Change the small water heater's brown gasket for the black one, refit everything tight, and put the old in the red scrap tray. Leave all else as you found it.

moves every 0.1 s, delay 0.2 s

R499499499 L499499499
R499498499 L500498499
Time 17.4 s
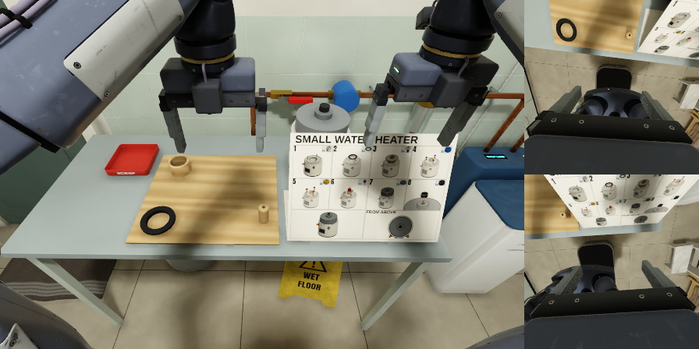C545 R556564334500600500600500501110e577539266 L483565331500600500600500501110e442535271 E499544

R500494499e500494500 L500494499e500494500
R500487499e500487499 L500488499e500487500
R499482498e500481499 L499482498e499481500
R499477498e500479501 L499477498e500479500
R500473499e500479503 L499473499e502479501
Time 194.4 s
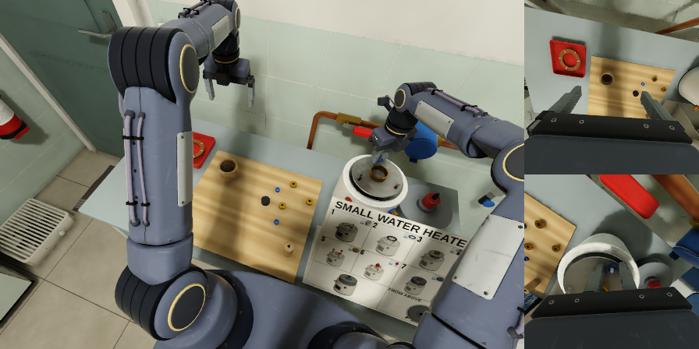C556 R588659373500600500595500533035e594573299 L477629404500600500596500473110e465552328 E520556

R500491498
R499485499
R499480500
R495478499
R487478499
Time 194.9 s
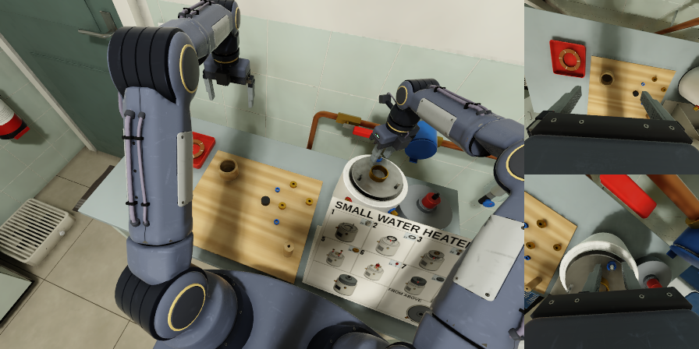C556 R588656372500600500594500533036e594572298 L477629404500600500596500473110e465552328 E520556

R474483498
R459491498
R448499498
R446506498
R446511497
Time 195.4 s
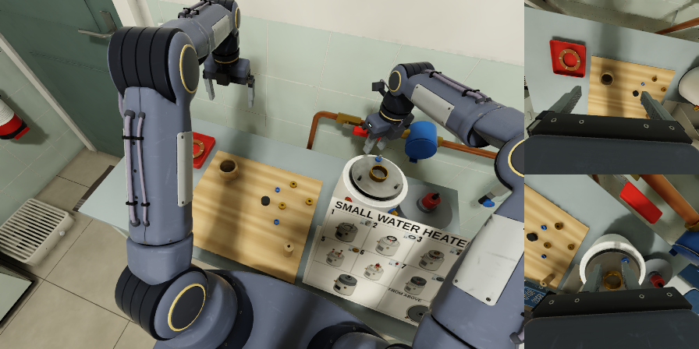C556 R574647372500600500594500533036e586566298 L477629404500600500596500473110e465552328 E520556

R448516497e480507514
R449521497
R453526498
R454530498
R456533498
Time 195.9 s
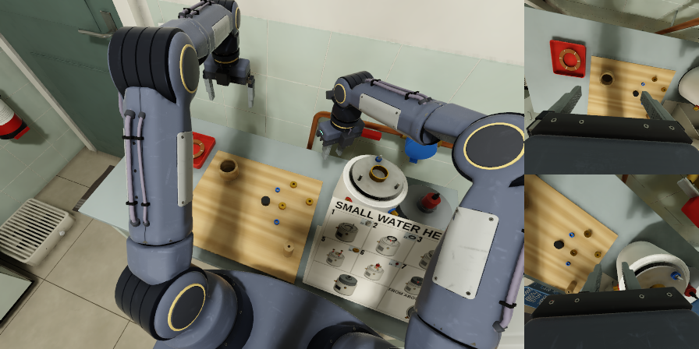C556 R546655372500600500595500533036e574569305 L477629404500600500596500473110e465552328 E520556

R458534498
R460535498
R463538498
R466541498
R474539499
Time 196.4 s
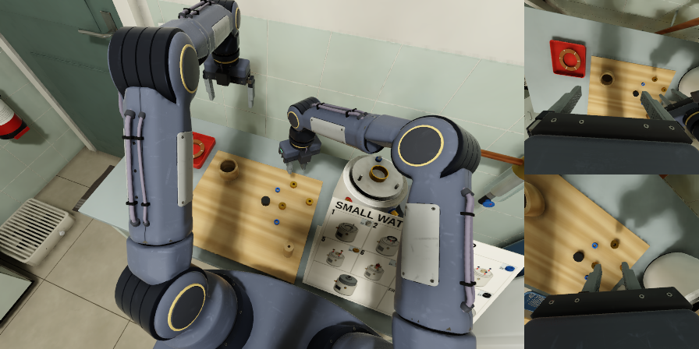C556 R522675371501600500595500533036e559580314 L477629404500600500596500473110e465552328 E520556

R487531499
R496521498
R500509498
R501501499 L501499498
hold
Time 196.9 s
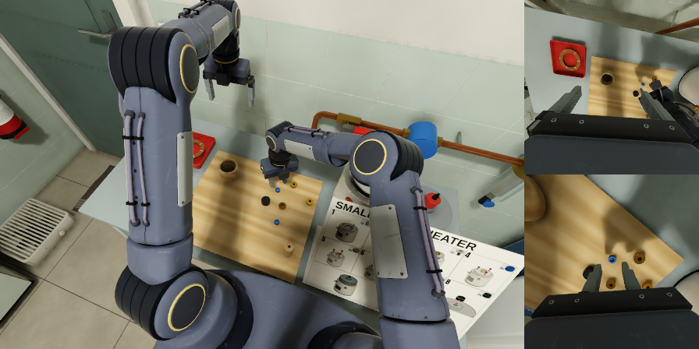C556 R513692371500600500595500533036e552590318 L477629404500600500596500473110e465552328 E520556

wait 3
R501499499
hold
hold
R501499499
hold
R501500499
R501509498
R501519498
R501521499
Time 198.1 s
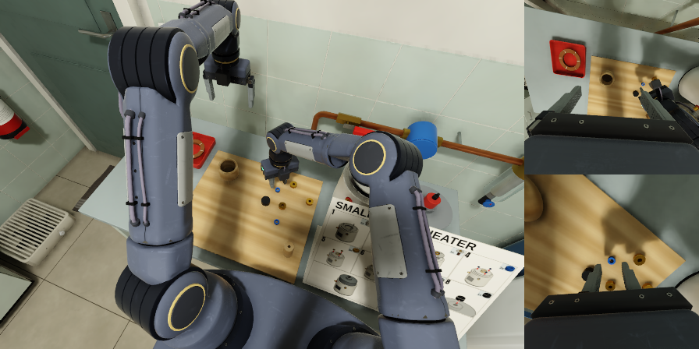C556 R513692371500600500595500533036e552590318 L477629403500600500596500473110e465552328 E520556

R501518499
R501511498e503511502
R501505499e503507501
hold
R500499499
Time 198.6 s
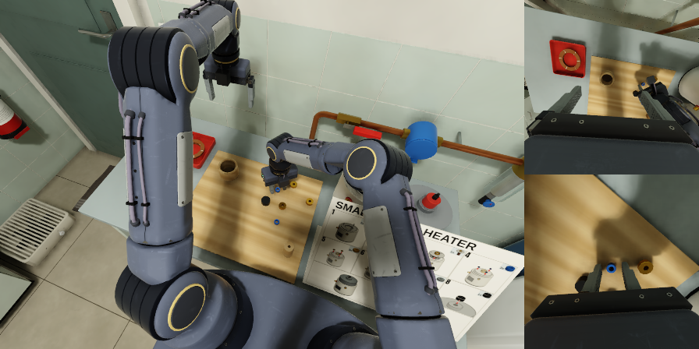C556 R514702371500600500595500533036e552597319 L477629403500600500596500473110e465552328 E520556

hold
R500499499500500500470
hold
hold
hold
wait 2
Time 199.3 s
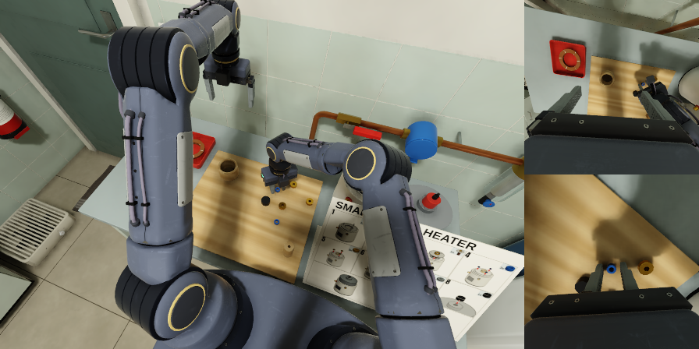C556 R513702371500600500594500533017e551597319 L477629403500600500596500473110e465552328 E520556

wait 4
R501495499
R501489498
R505476497
R509465496
R515457495
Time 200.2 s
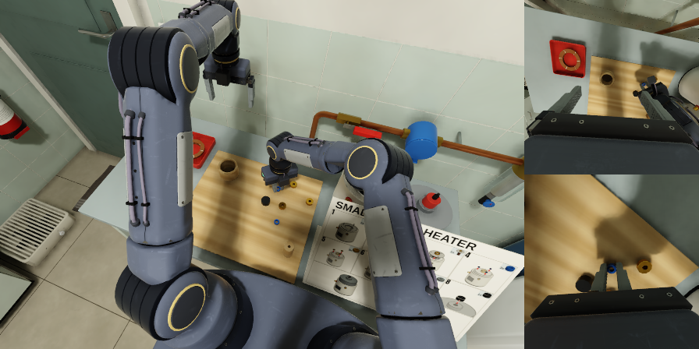C556 R514698371500600500594500533016e553593318 L477629403500600500596500473110e465552328 E520556

R520454493
R523454492
R525454492
R525455492
R526456492e524476482
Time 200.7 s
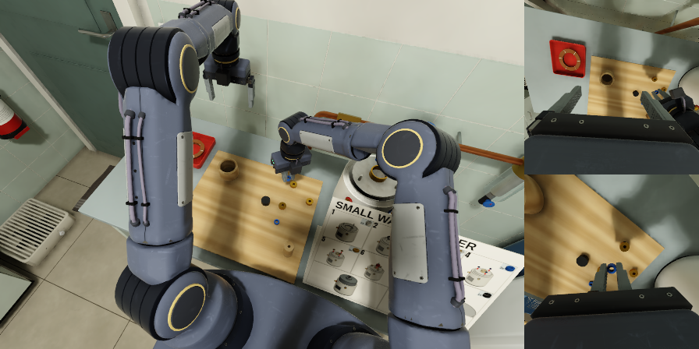C556 R522677369500600500595500533016e561578313 L477629403500600500596500473110e465552328 E520556

R527457491
R529458491
R531459490
R533463489
R539467489
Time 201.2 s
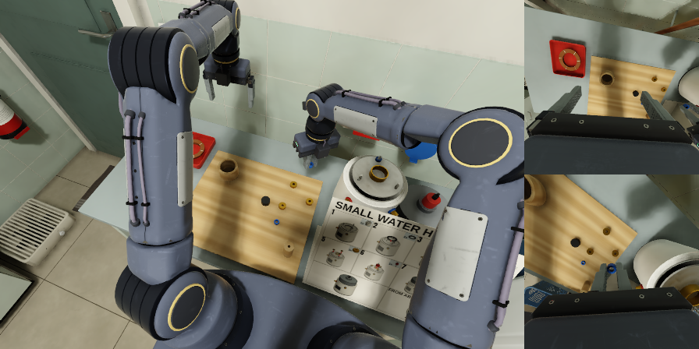C556 R537653365500600500594500533016e573564302 L477629404500600500596500473110e465552328 E520556

R542475487
R546483486
R545490486
R537500488
R527509491
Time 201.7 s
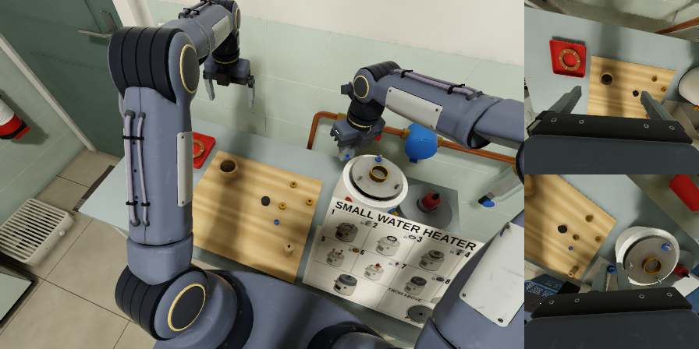C556 R560638358500600500594500533016e586554286 L477629404500600500596500473110e465552328 E520556

R516516495
R506519498
R501513499
hold
hold
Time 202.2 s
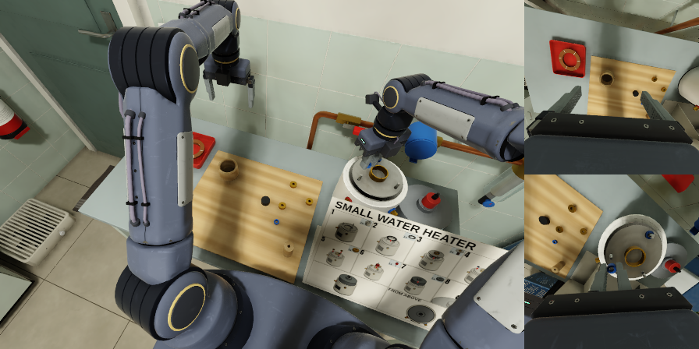C556 R570644355500600500594500533016e590555285 L477629404500600500596500473110e465552328 E520556

hold
R499510498
R498520498e504510508
R499520498
R500516499
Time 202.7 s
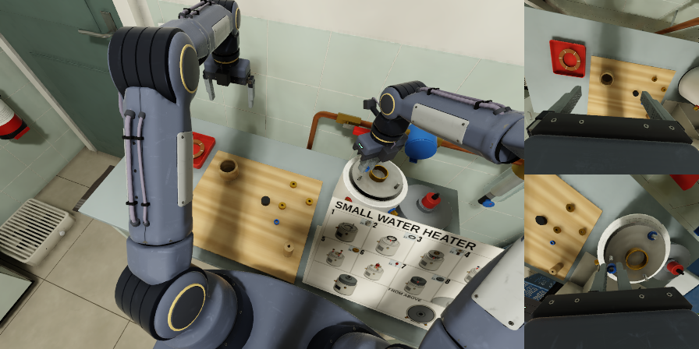C556 R570649355500600500594500533016e591557287 L477629404500600500596500473110e465552328 E520556

R500513499
R500514499
R500513499
R500511499
R500506499
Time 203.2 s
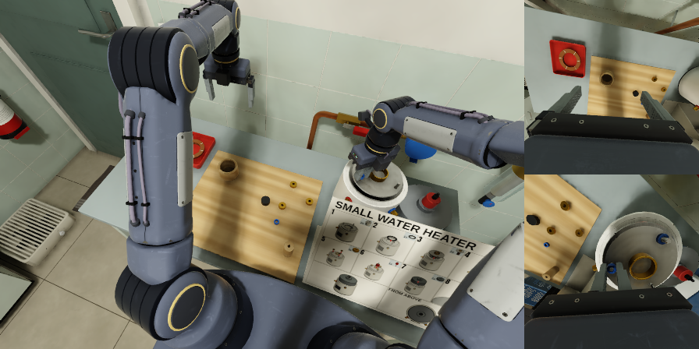C556 R570657355500600500595500533016e591560290 L477629404500600500596500473110e465552328 E520556

hold
hold
R500500499500500500520
hold
hold
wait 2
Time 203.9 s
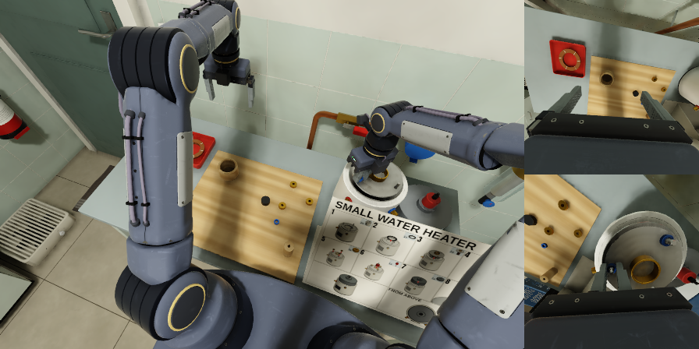C556 R570659355500600500595500533019e591561290 L477629404500600500596500473110e465552328 E520556

hold
R500496499
R500491499
R500485499
R500481499
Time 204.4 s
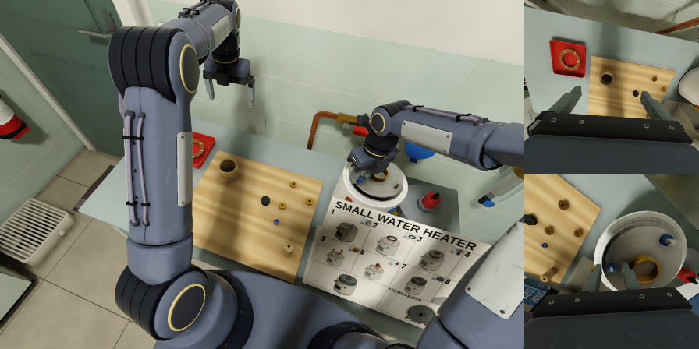C556 R570658355500600500595500533036e591561290 L477629404500600500596500473110e465552328 E520556

R495478498
R488477496
R476483493
R461493489
R450502486
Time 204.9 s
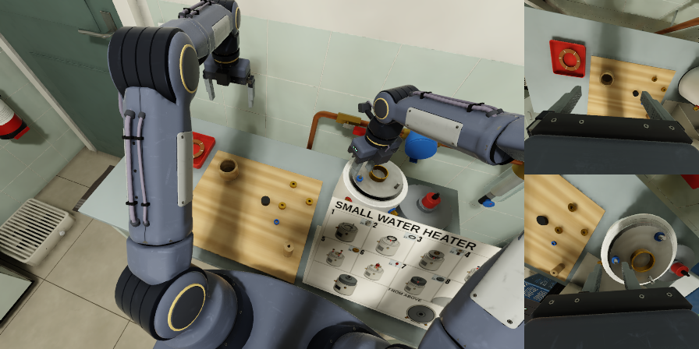C556 R567648354500600500595500533036e590556287 L477629404500600500596500473110e465552328 E520556

R448510485
R450518486
R454525487
R457531488e479512521
R460535489
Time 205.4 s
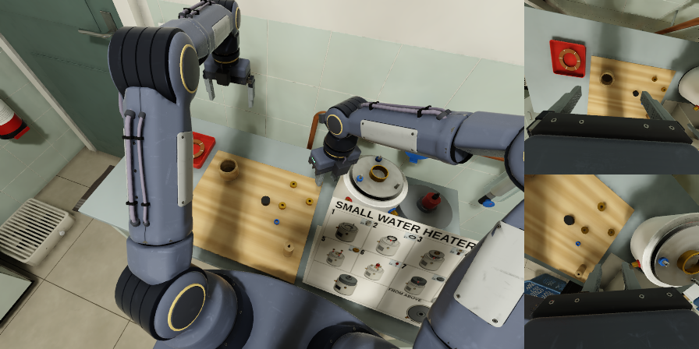C556 R541653347501600500595500533036e579554290 L477629404500600500596500473110e465552328 E520556

R463537489
R464539489
R467542490
R471544492
R478542493
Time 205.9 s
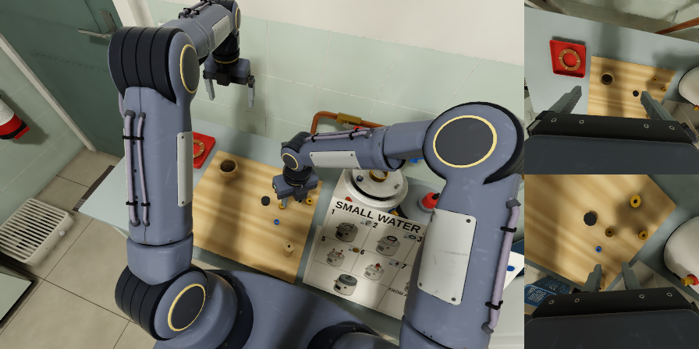C556 R519673342501600499594500533036e565562302 L477629404500600500596500473110e465552328 E520556

R488535496
R497522498
R500509498
hold
hold
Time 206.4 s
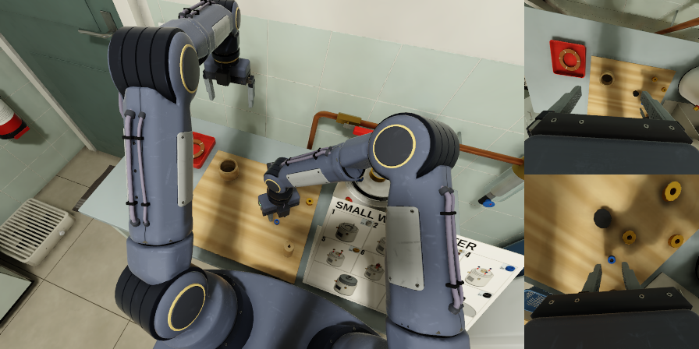C556 R511692340501600499595500533036e553573310 L477629404500600500596500473110e465552328 E520556

hold
R501510499
R501520499
R501521499e498516508
R501517500
R500511499
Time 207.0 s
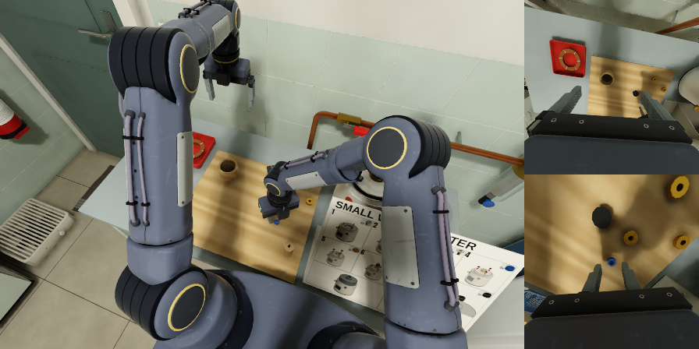C556 R511697340500600499594500533036e551578313 L477629404500600500596500473110e465552328 E520556

R500505499
hold
hold
R501499499501500500470
hold
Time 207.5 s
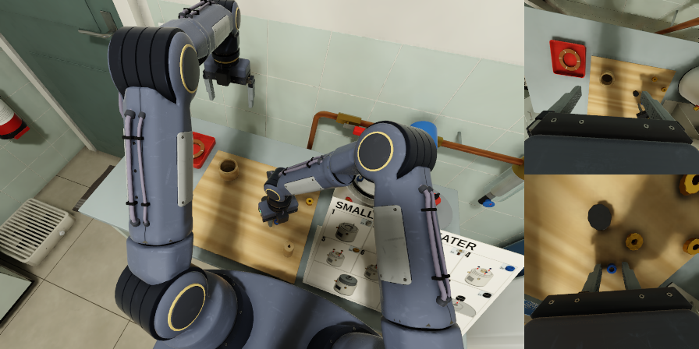C556 R511702340500600499595500533036e551580314 L477629404500600500596500473110e465552328 E520556

hold
hold
hold
hold
hold
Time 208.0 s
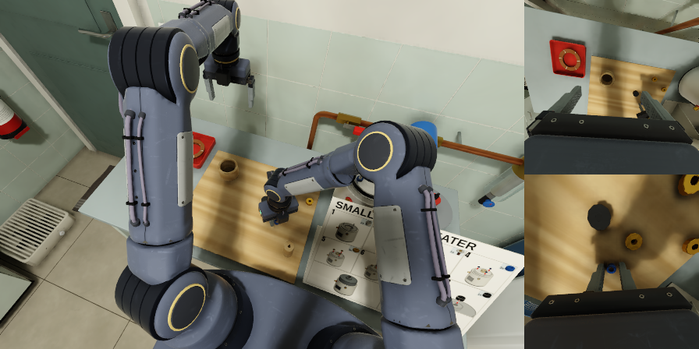C556 R512702340501600500594499533019e550580314 L477629404500600500596500473110e465552328 E520556

hold
R500495499
R501489499
R503475499
R506461499
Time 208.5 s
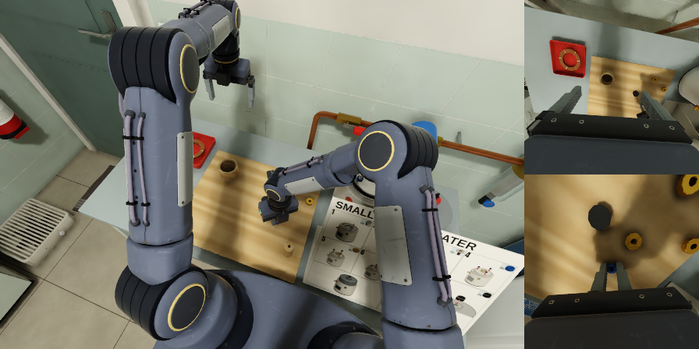C556 R511700340500600500595500533017e550579314 L477629404500600500596500473110e465552328 E520556

R512452500
R519450500
R526453500499500500500
R531454502e535478478
R535457502
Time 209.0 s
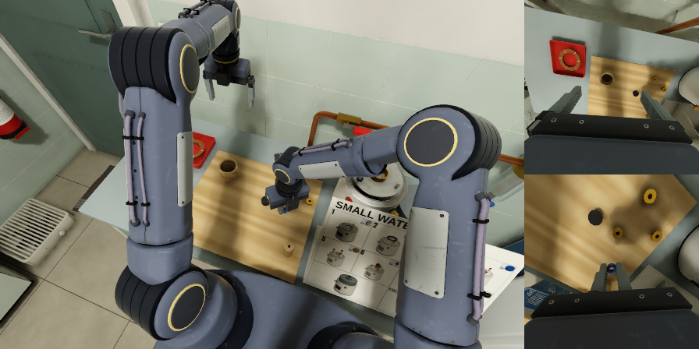C556 R518678340500600501594500533017e559566306 L477629404500600500596500473110e465552328 E520556

R538459502
R540463502
R542465502
R544468503
R547470503
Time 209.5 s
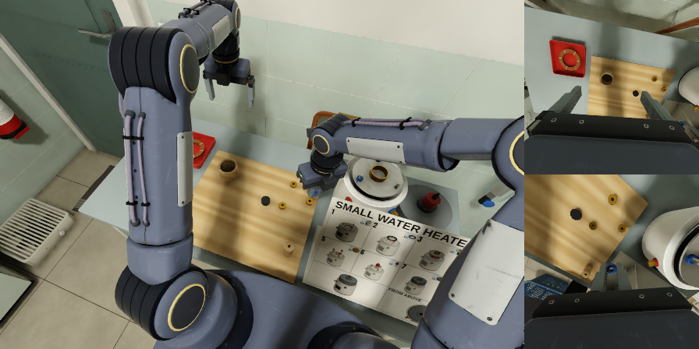C556 R538656342500600500594500533017e576554292 L477629404500600500596500473110e465552328 E520556

R548474504
R550477504
R551482504
R553485504
R555488505
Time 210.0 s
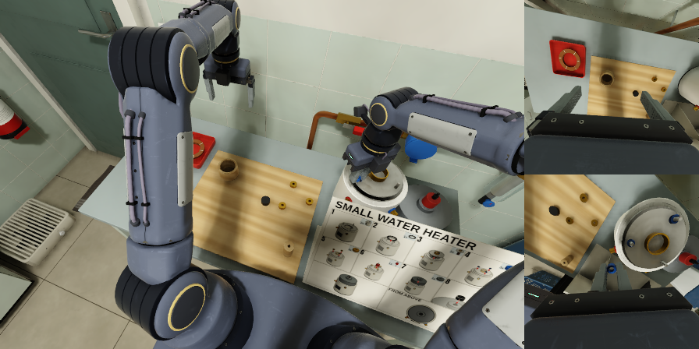C556 R564641344500600500594500533017e588549279 L477629404500600500596500473110e465552328 E520556

R554492505
R546501504e517510499
R535509502
R521516501
R508518500
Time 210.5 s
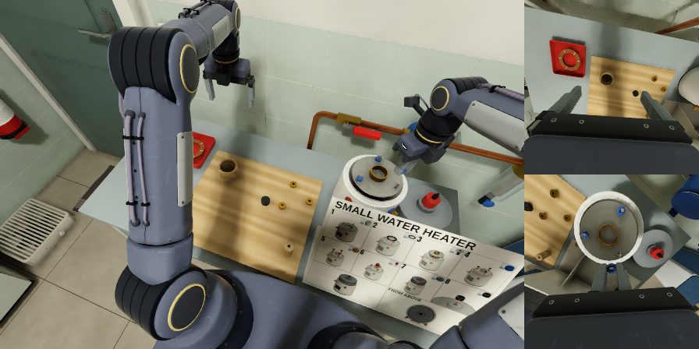C556 R593639347500600500594500533017e598553274 L477629404500600500596500473110e465552328 E520556

R501513499
R500504499
hold
hold
hold
hold
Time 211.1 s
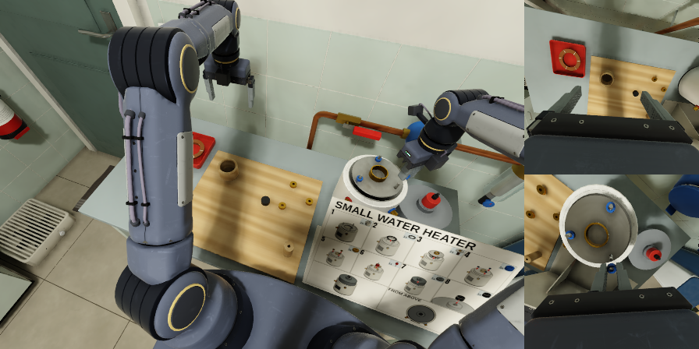C556 R595645348500600500594500533017e600555276 L477629404500600500596500473110e465552328 E520556

R499499499
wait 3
R499510500
R498520500
R499521499
R499516499
R499513499
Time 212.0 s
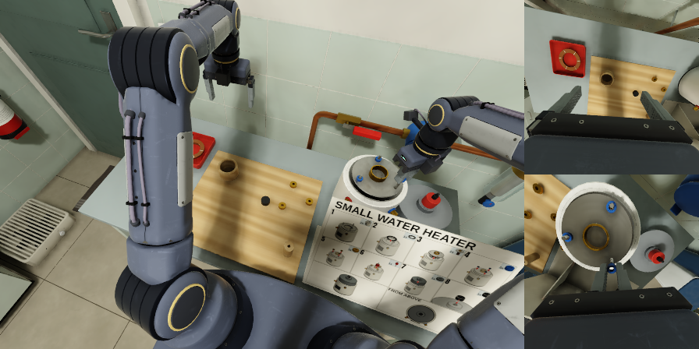C556 R594650348500600500595500533017e600556277 L477629404500600500596500473110e465552328 E520556

R500513499
R500514499
R500511499
R499506499
hold
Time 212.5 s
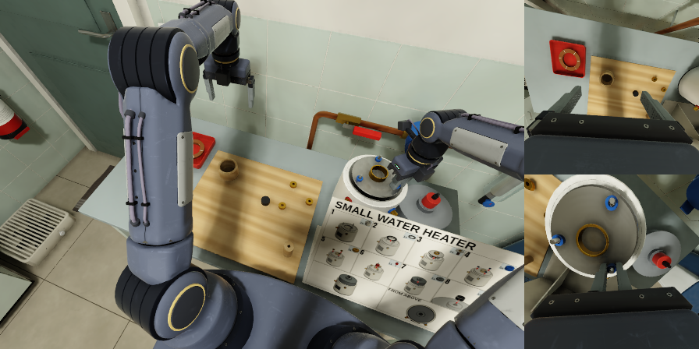C556 R594658348500600500594500533017e601559280 L477629404500600500596500473110e465552328 E520556

hold
R499500499500500500519
hold
hold
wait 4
R500500499
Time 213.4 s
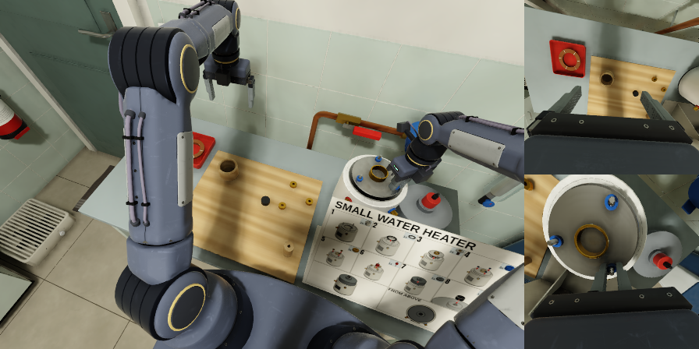C556 R594659348500600500595500532019e601560281 L477629404500600500596500473110e465552328 E520556

R500498499
R500494499
R499488499
R499482499
R499479499500499500500
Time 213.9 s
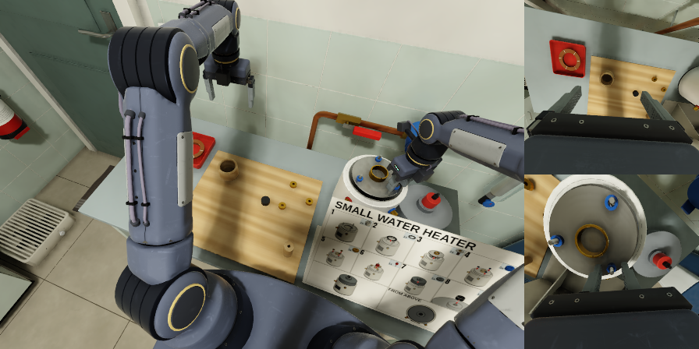C556 R594658348500600500595500533036e601559281 L477629404500600500596500473110e465552328 E520556

R493478502500495500500
R484478506500491500500
R469486512500487500500
R456494517500483500500
R451502519500482500500
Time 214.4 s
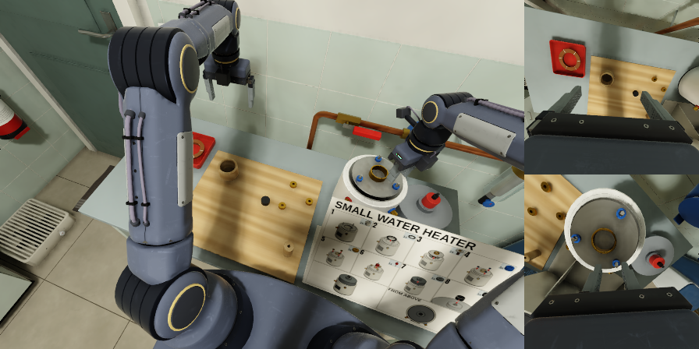C556 R587647351500600500590500544036e597556280 L477629404500600500596500473110e465552328 E520556

R450507520500481500500
R452513519500481500500e484518530
R452518518500481500500e483521531
R456524517500482500500
R458529516501481501500
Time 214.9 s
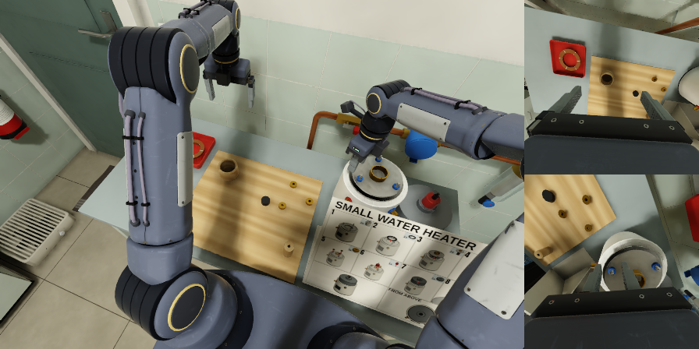C556 R563651361500600499571500570036e590561292 L477629404500600500596500473110e465552328 E520556

R460533515501481501500
R462534515501482500500
R464536514501482500500
R466537513501482500500
R468540512500481500500
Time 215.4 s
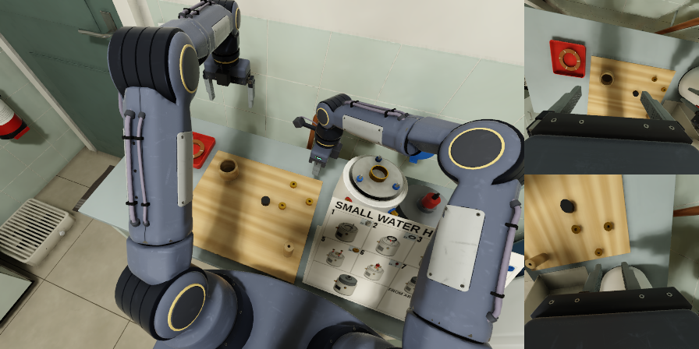C556 R541668370500600500542500591036e579575307 L477629403500600500596500473110e465552328 E520556

R473541510500482500500
R484536506501488500500
R495527502501494500500
R500514500
hold
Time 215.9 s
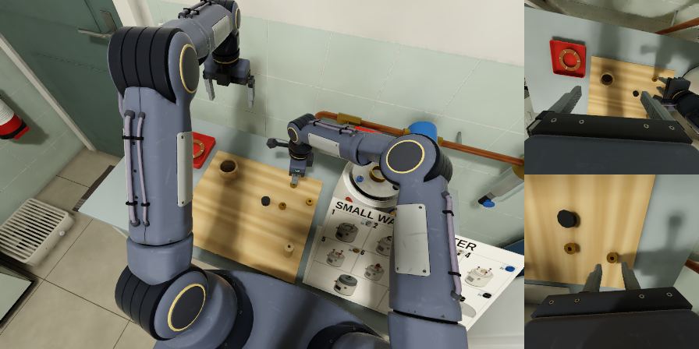C556 R528689375501600499515500599036e566593317 L477629403500600500596500473110e465552328 E520556

hold
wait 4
R501499498
hold
hold
hold
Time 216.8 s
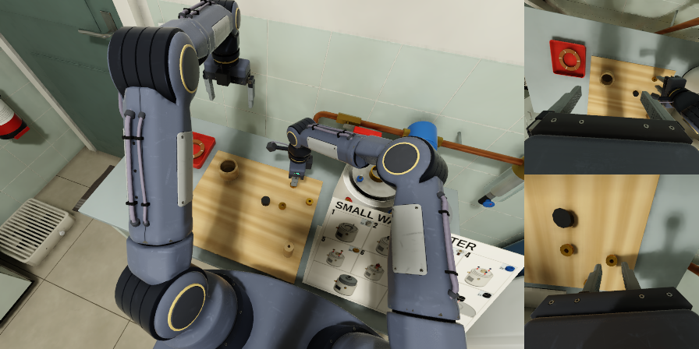C556 R528692375500600500514500599036e566595318 L477629403500600500596500473110e465552328 E520556

R500510499500499500500
R500520499
R501522499e500519503
R501518499
R500511499
R500504499
